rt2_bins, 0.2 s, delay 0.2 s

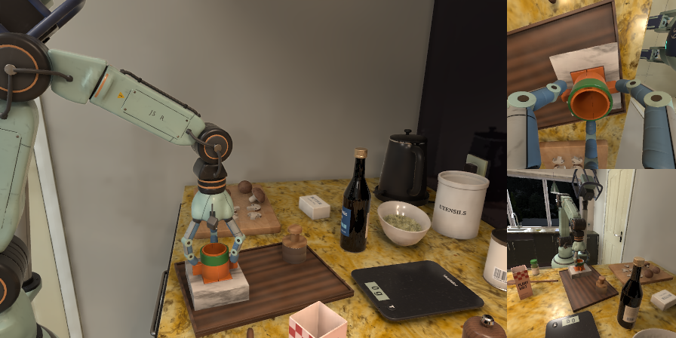R 378 111 1065, -1 1 -100, -87 50 2, 82, tips 0 -50 147, 43 23 147, -43 24 147. Base. Camera 394 -624 1493, 10 95 -30, 99 -10 0

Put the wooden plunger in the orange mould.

0 130 129 144 128 128 128 107 128 128 128 128 128 128 128 128 128 128 128 128
